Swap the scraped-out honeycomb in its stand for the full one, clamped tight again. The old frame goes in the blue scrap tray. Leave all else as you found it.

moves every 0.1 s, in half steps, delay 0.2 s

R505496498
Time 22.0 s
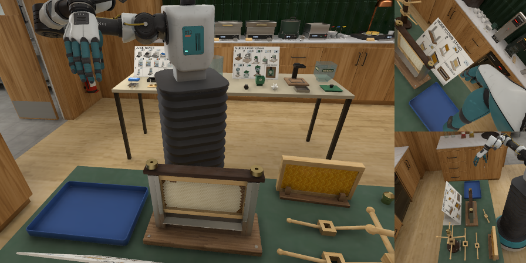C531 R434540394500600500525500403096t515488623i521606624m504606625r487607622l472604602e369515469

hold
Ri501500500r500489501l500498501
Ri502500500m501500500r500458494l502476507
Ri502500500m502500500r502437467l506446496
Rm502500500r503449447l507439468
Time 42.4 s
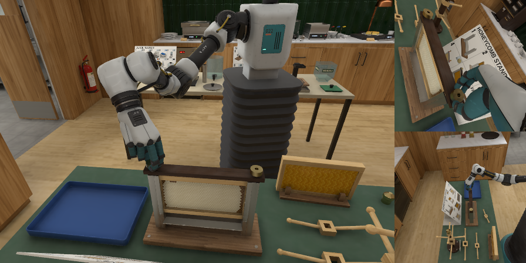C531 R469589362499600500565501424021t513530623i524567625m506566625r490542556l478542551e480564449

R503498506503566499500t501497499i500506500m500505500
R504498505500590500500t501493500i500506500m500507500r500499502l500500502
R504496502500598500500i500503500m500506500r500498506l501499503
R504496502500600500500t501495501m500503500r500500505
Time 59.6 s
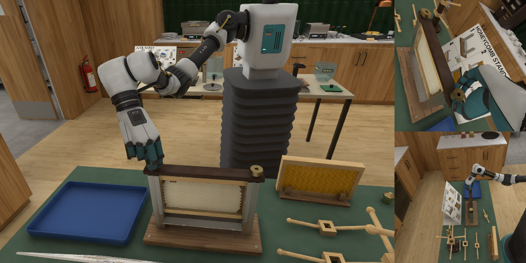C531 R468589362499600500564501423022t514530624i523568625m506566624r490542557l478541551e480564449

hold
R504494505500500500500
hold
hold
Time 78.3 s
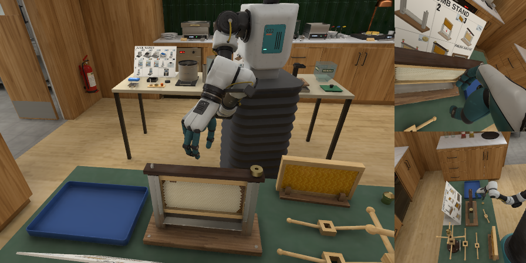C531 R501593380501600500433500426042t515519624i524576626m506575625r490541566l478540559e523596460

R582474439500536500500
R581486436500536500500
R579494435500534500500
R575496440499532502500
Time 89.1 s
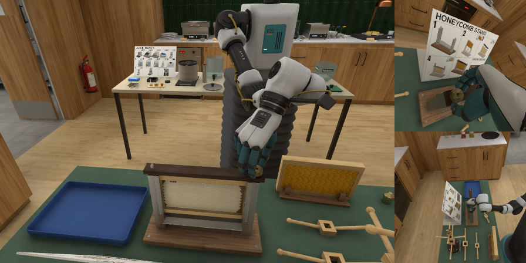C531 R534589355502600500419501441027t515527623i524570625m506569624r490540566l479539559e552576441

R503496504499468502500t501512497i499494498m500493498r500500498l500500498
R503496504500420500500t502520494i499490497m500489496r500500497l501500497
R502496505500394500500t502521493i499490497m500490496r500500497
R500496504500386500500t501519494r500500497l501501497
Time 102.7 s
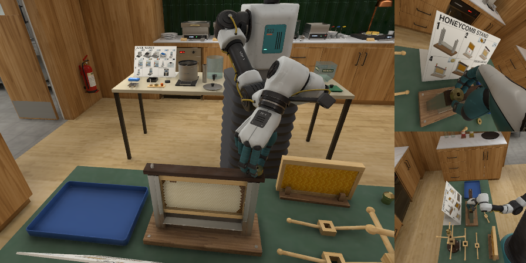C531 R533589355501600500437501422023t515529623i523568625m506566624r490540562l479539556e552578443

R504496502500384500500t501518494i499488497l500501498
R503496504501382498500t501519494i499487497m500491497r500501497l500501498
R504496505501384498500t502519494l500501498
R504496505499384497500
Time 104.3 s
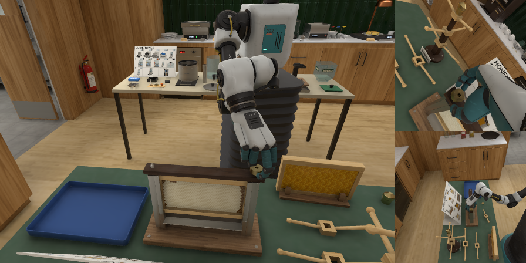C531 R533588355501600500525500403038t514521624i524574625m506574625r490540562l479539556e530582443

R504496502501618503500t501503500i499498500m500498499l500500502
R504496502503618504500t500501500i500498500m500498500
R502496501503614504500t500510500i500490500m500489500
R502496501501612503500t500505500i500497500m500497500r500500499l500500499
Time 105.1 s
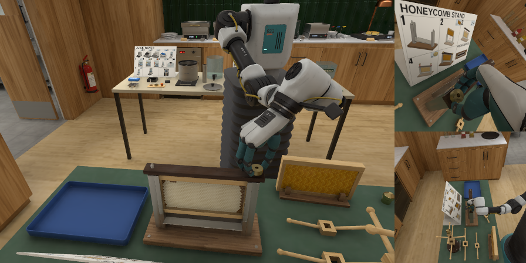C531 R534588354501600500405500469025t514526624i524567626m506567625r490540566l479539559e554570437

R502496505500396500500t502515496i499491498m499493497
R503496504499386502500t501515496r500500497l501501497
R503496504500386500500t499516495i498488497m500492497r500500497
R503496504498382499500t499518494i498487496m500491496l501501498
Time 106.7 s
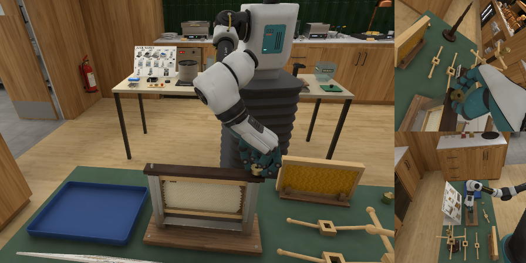C531 R533588354500600499595499468021t514529624i524565625m505565625r490542556l478542551e520568433

hold
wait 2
R503496504500500500500
hold
hold
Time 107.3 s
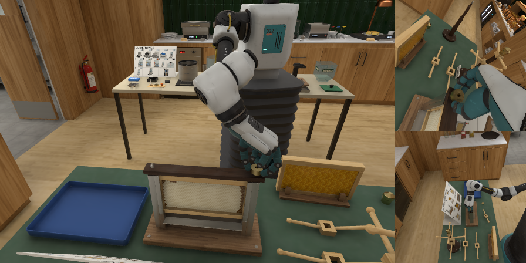C531 R533588354500600498595499468021t514529624i524565625m505565625r490542556l478542551e520568433

hold
R503496504502500501500t501513496i499492498m501494498
R503496506503506499500t500503499i500498499m500498499
R503496506503544499500t500498500i500502500m500501500
R502496505503588499500t500497500i500504500m499504500
R502496505500610500500t501494500i500507500m500506500r500500501l500500501
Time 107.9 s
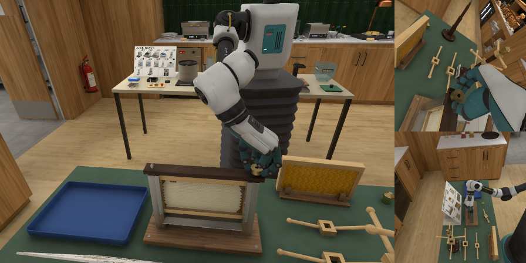C531 R533588354500600499594500467022t514528624i524565625m506565625r490542556l478542551e520568433

R503496504500616500500t502492500i499507500m500507500r500500503l500498504
R504496502500616500500t501495500i499504500m501505500r500499504l500499503
R504498500501618503500m501502500r500498507l500499504
R502498501501616503500l500500503
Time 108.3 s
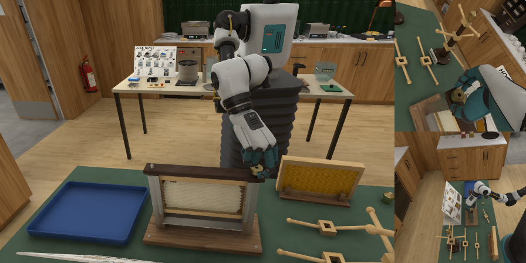C531 R533588355501600500540500409037t515521624i524573625m505573625r490542558l478541553e527581441

R504498502501618503500t500504500i500496500m500495500r500499506l501498505
R501496503501618503500t500506500i500498500m500498500r500500503
R504494502501616503500t500504500i500496500m500496500
R502496501501614503500t500504500i500495500
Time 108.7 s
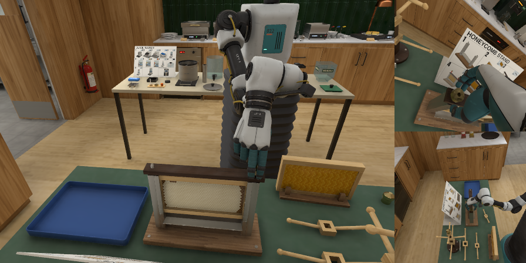C531 R534588355502600500459501409035t515522624i523572625m506572625r490540565l478539558e545582445

R502496501501610503500t501506499i500496499m500496499r500500499l500501500
R502496501501574503500t500503500i500501500m500495500r499500500
R501494503501526503500t500499500
R501496503500468500500i500501500m500501500
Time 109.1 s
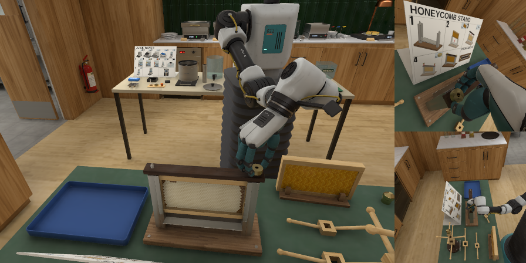C531 R534588354501600500407501464026t515527624i524568625m506568625r490540566l479539559e553572439

R503496504500420500500t501506499i500497500m500499499r501500499
R502496505500392500500t501510498i500494499m500496498r501500497l501500497
R500496504499386502500t501512497i499494499m500494498
R501496503497384501500t500512497i499492498m500493498r500500497
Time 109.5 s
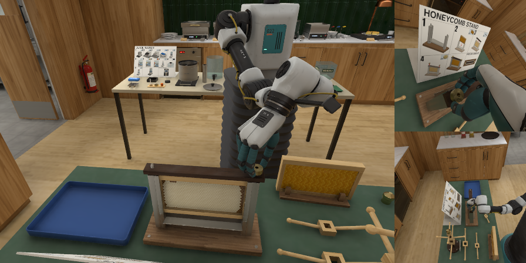C531 R534588355501600501422501437025t516528624i524569625m506567625r490540565l478540559e553574440

R502496501498382499500t500513496i499491498r500500497l500500498
R502496501500384500500t500515495i499490497m500492497l500500498
R504496502500382500500t501517494m500491496r500500497l500500498
R504496502499384497500r500500497l500501498
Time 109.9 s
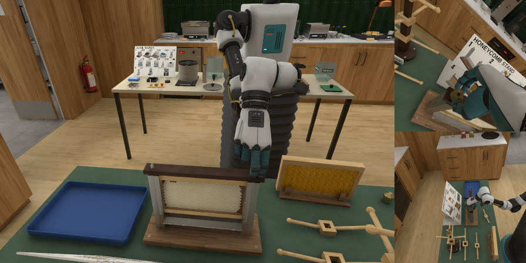C531 R533588355500600500495500400022t516530623i524568625m506566625r490540561l479540555e543583445

R503496504499382497500l500501498
R504496505501384498500m500492497r500501498l500501498
R504494505501386498500t501515495i499492498m500493497
R504494505499420497500t500506498i500497499m500497499
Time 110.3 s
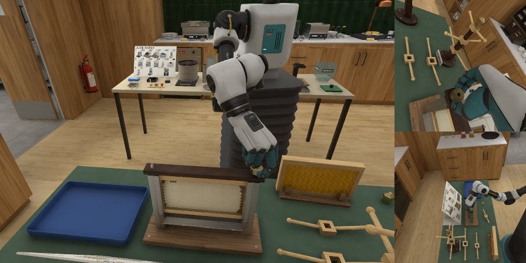C531 R533588354499600500571500429021t515530623i524567625m506566624r490540558l479541553e525579440

Rt501499500i500501500m500501500r500499501l500500501
R505496507500528500500t501498500i500503500m500503500
R503496506502580501500t501496500i500505500m500505500
R504498505503608499500
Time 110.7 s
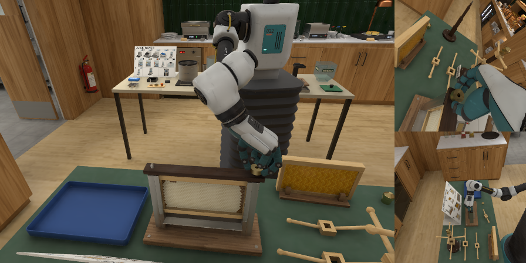C531 R533588354500600499594500466025t515528623i524568625m506567624r491540558l478541552e520568432

R504498502500616500500i500501500
R502498501500618500500t500498500i500500501m500501500r500500501l500499501
R502498501500620500500t500497501i500501501m500502501r500500503l501498503
R502496501501616503500t499496501r500500504l501499504
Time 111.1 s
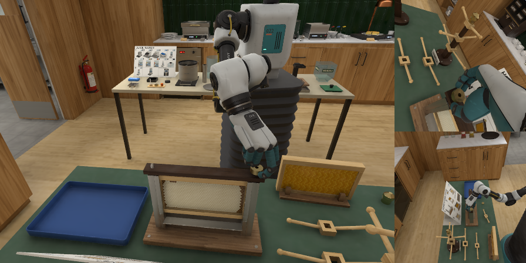C531 R533588355501600500545500410032t516525623i524572625m506571624r491540559l478541553e526580441

R504498502501618503500t499501501i500497500m500498501r499500506l501499505
R504496502501616503500t500504500m500498500
R504496502501618503500t500502500m500498500
R502496501503616504500t500504500i500495500m500495500l500500501
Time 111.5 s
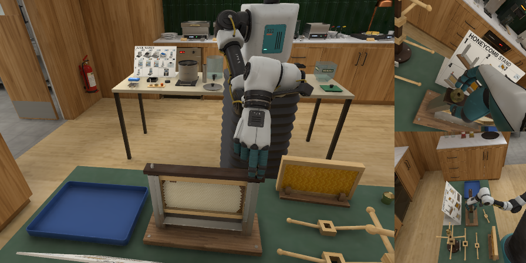C531 R534588355502600500463501407034t515522624i524571625m506572626r490540564l479539558e544582445

R502496501501614503500t500504500i500495500
R501494503501582503500i499500500m500495500
R503494504501536503500t500499500m500494500
R503496504499478502500t501505499i499495499m500497499
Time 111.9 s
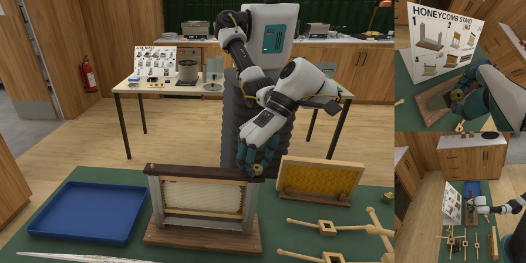C531 R534588354501600500407501462026t515526624i524567626m506567626r490540566l479539560e553573439

R503496504500426500500t502514496i499490498m500494497r500501498l500500498
R503496504500396500500i500492498m500496497r500500497l501500497
R503496504500388500500t501514496i499491497m500494497
R504496502500384500500t500515496i499489497m500493497r500500497l501501497
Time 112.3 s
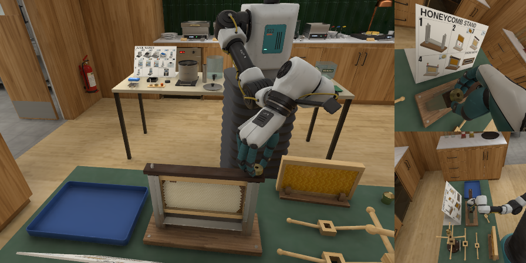C531 R533588355501600500420501440023t516528624i524567626m506565625r490540565l479539559e553574440

R504496502498384499500t501517495i498488497m500492497r500500497
R504496502498384499500t501519494i498487496m500491496l500500498
R503496504498382499500t502517495i498489497m500492497r500501497l500500498
R504494505500382500500t503519494i498488496m500491496l500500498
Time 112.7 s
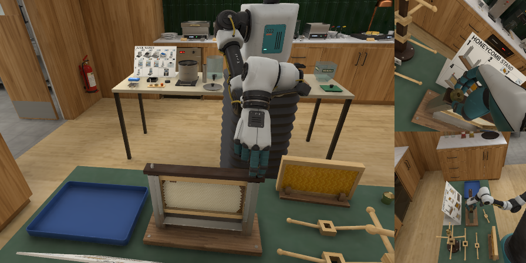C531 R533588354500600500490500401022t514529624i524567625m506565625r490540561l479540555e544582444

R504494505500384500500t504520494i498487497r500501497l500501498
R504496505501384498500m500490496l500501498
R502496505501386498500i499488497r500501498
R502494505501414498500
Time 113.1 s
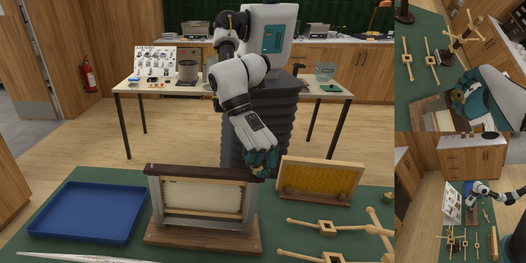C531 R533588354499600500568501427022t514529624i523566625m506565625r490541558l478540553e526579440

R503494506501458498500r500501499l500501499
R503494506501488498500
hold
R502496505500500500500t505521493r500501499
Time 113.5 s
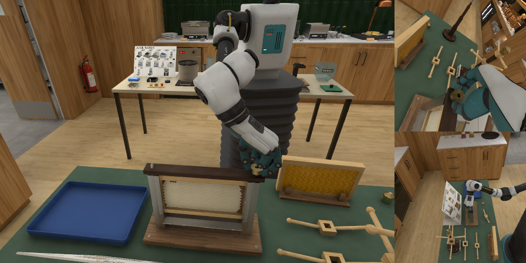C531 R533588354500600499595500468022t514528624i524565625m506565625r490542556l478541551e520568432

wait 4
Rt503512497i499493498m500495498
R503496506502508501500t500501500i500499500m500499500
R503496506502546501500t500498500i500502500m500502500
R503496506503588499500t500496500i500504500m500504500
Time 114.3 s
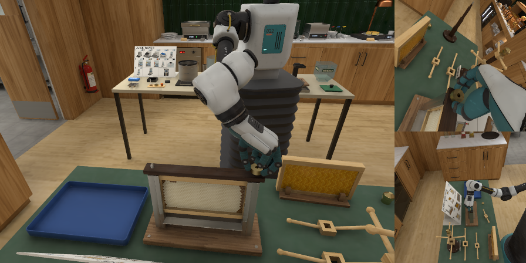C531 R533588354500600499595499468022t514528624i524566626m506565625r490543556l478542551e520568432

R502498505503612499500t501493500i500509500m500507500r500499502l500499501
R501498503502616501500t501493500m500507500r500499504l500499504
R502498501502618501500i499504500m500506500r500498507l500499503
R504498500502618501500t501498501m500502500r500499506l501499505
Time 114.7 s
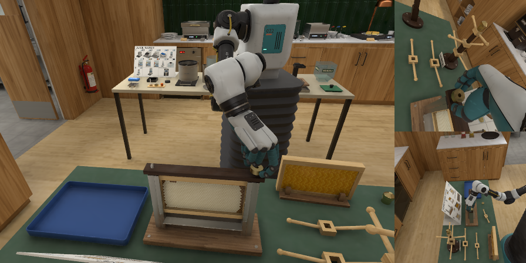C531 R533588355501600500559500419034t514523624i524572626m506572625r490542557l478541551e523578439

R504498502501616503500m500499500
R504498502501618503500t501505500i500495500m500495500r500500504l501499505
R502496501501616503500m500495500
R502496501503616504500t501505499i500498499m500499499
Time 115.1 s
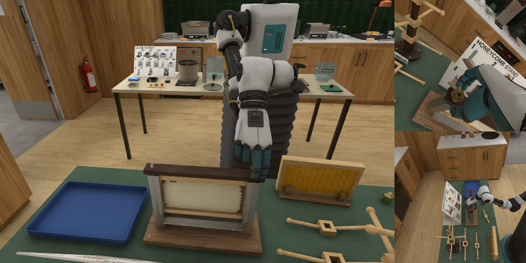C531 R534588355502600500479501402040t515519625i523574626m506574625r490541563l479540557e541583444

R502498501503616504500t501511498i500495499m500496499r500500499l500500499
R504496502501608503500t500508500i500495500m500495500r499500500l501500500
R501494503500572504500t499502501i500496501m500491501l500500501
R501494503501528503500t501502500i499499500m501500500l500500501
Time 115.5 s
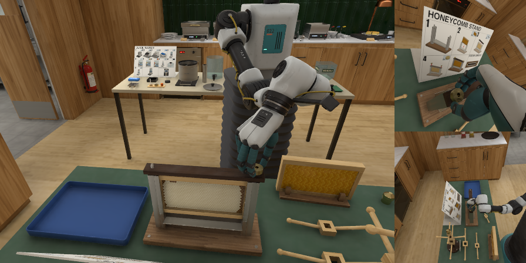C531 R534588355502600500414501449026t515528624i524569625m506570625r490540565l479539559e552575441

R501496503502468501500t503511496i499496498m500498498r500500497l500500498
R503498504500420500500t504515495i499495498m500498497
R501496503500394500500i499494498m500496498l501500497
R501496503500386500500t502515495i499492497m500496498r500500497l501501497
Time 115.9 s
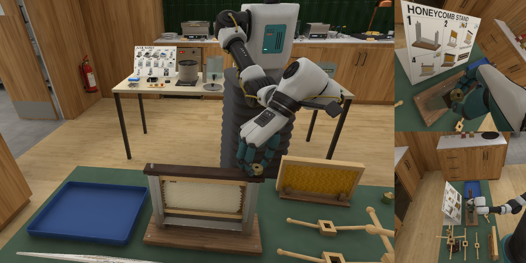C531 R534588355501600501412501453023t515529624i523568625m506567624r490540564l479539559e554571438

R502496501498384499500t501516495i499489497m500494498
R502496501498386499500t501517494r500500497l500500498
R504494502497384501500t501518494i499488497m500492498r500501497l500500498
R504494502498382499500t502519494i499488497l500500498
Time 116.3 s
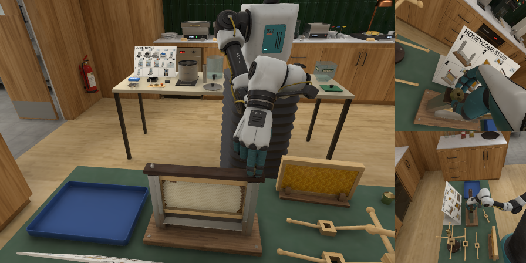C531 R533588355501600501474501404022t516530623i523568625m506566624r490540561l479540555e546582444

R504494502500382500500r500501497l500501498
R503496504501384498500
R504496505501384498500
R504496505501388498500r500501499l500501499
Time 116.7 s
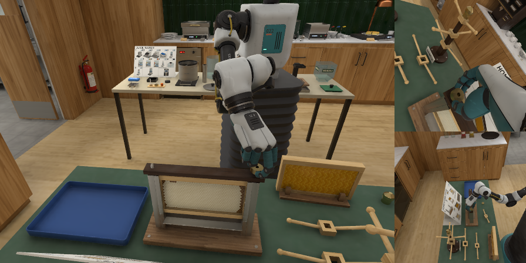C531 R533588354499600500554501416022t515530623i524568625m506566624r490541558l478540553e529581441

R504494505499422497500
R505494507500464496500
R505496507501492498500
hold
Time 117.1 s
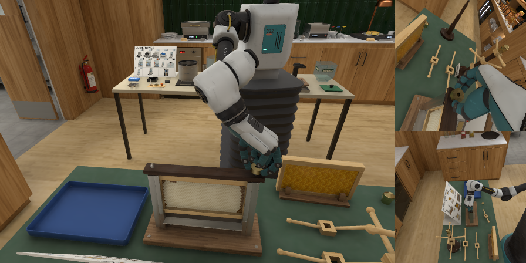C531 R533588354500600499594500467022t514530623i524567625m506566624r490542557l478541552e520569433

Rt506520493r500501499l500500499
Rt506519494i499490497m499493497
Rt506517495i499491498m499494498
Rt505515495i499492498m500495498
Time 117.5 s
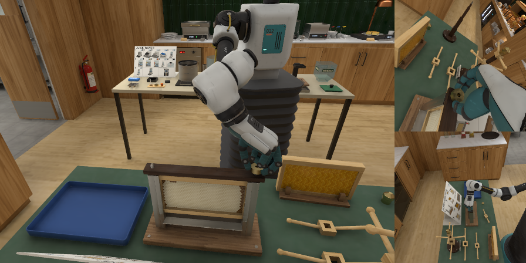C531 R533588354500600499595499468022t514530623i524567625m506566624r490543556l478542551e520568432

R503494506t504514496m501496499
R504492505
R504490505t503513496i499493498m500496499
hold
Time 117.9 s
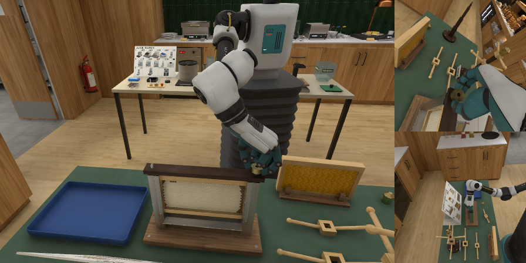C531 R533588354500600499595499468022t516530624i524567625m506566624r490543556l478542551e520568432

R503492504m500497499
Rt501512497
Rt500511497
hold
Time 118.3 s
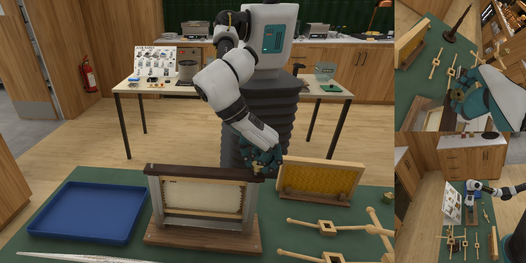C531 R533587355501600500595499468022t517530623i524568625m506566624r490543556l478542551e520567432

hold
hold
R491482513500506500500
R474472524500512500500
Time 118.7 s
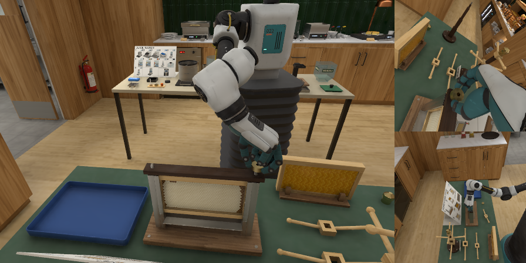C531 R533587354500600500595500468022t517530624i524568625m506566624r490543556l478542551e520567432

R446476542500522500500
R425488557500532500500
R414496568500536500500
R412498569500538500500
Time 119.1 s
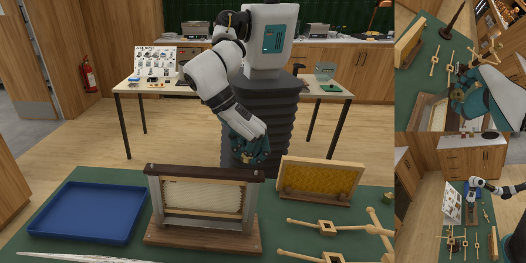C531 R527583359500600500591500459022t517530624i524568625m506566624r490543556l478542551e514571435

R421504565502538501500
R427514561502538501500
R443532552500538500500
R457550543500538500500
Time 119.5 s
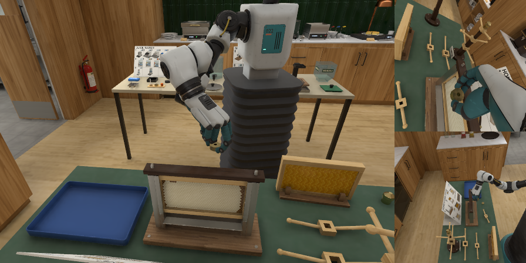C531 R507584374500600500575500433022t517530624i524568625m506566624r490543556l478542551e492579452

R470566536501536498500
R477578531500536500500
R481584528500538500500
R483586527500538500500
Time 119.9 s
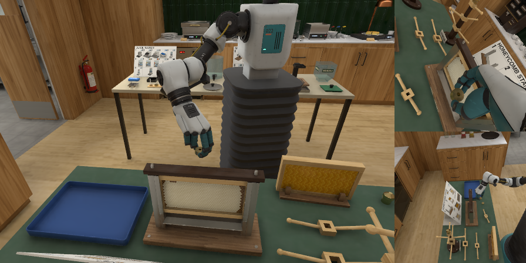C531 R498596383500600500554500416022t517530624i524568625m506566624r490543556l478542551e475580472

R482586529500538500500t499511497m500497499
R482586529499538502500
R483584527501538503500
R483586527502538501500
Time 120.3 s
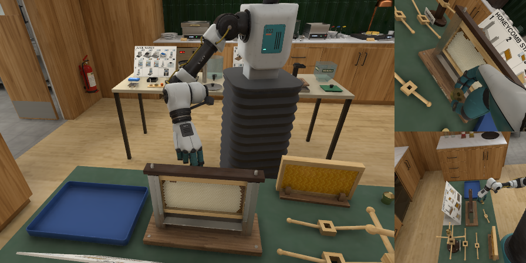C531 R494615388501600500529500404022t516530623i524568625m506567625r490543556l478542551e475585486

R483584527500538500500
R484582526499536502500
R487570520499528502500
R492558516501520503500
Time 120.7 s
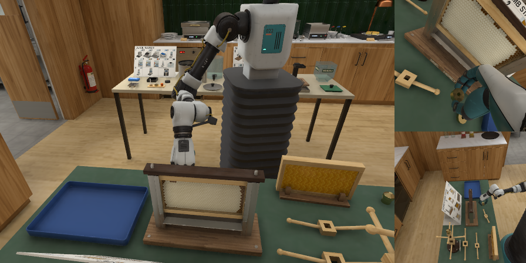C531 R490633394501600500502500400022t515530623i524568625m506567625r490543556l478542551e483593497

R495548509500512500500
R501538503
R502522501t502511497
hold
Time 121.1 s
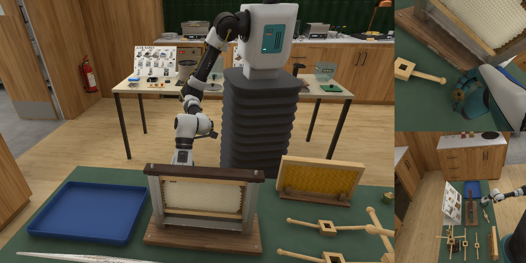C531 R488645397501600500489500401022t515530623i524568625m506567625r490543556l478542551e490598501

hold
hold
hold
hold
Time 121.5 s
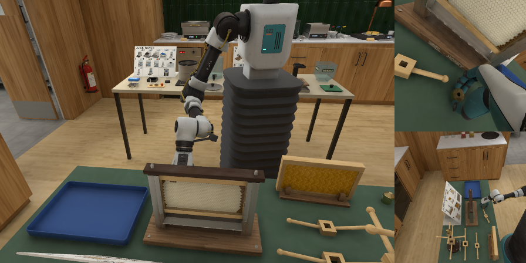C531 R488647397500600500489500401022t516530623i524568625m506567625r490543556l478542551e492599501

R502498496
R502500496
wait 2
Rt501508498i499494499m500498500
R502498501502502501500t500503500i500498500m500499500
R502498501502500501500t500499500i500501500m500501500
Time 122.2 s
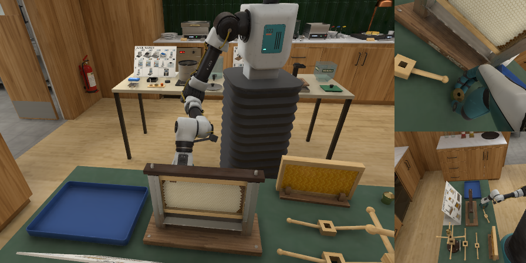C531 R488648396500600500489500401022t516530624i524568625m506567624r490543556l478542551e492599501

R503496499t500497500i500503500m500503500
R503484499t500495500i500505500m500505500
R503466499t500490500i500508500m500508500r500498504l501499504
R502446501t500492500i500504500m500505500r500499504l500499503
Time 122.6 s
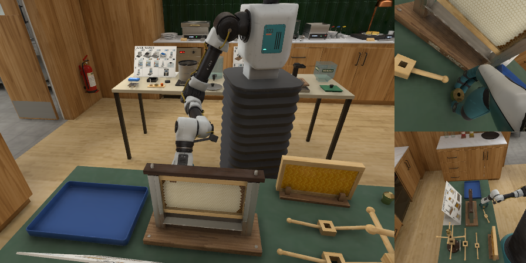C531 R488648396500600501489501401026t515528624i524569625m506568625r490543556l478542551e492599501

R502438501m501503500r500498507l501498506
R502458501l500499503
Rr500500503
Rr500500502l500500502
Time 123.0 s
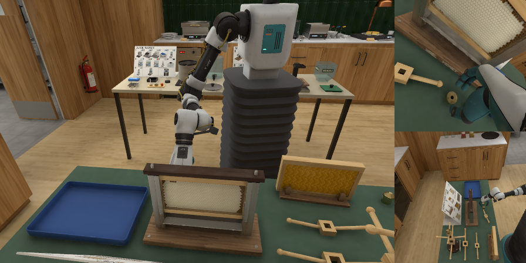C531 R488638396500600500489500401041t515519624i524575625m506575625r490541560l478540554e488597500

R501496498r500500502
Ri499500500l501500502
Rt500496501i499505501m500502501r500500502l501499501
Rt500487502i499515502m499510502r500498514l501497506
